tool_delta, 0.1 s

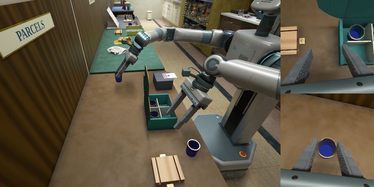R -145 450 816, -60 79 -10, -17 0 99, 47. L 138 446 422, -46 88 -9, -20 0 98, 72. Base. Camera 1338, 0 60 80, 100 0 0

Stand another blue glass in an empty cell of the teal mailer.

R459471449499499502494 L473444489504496492500 B500500500
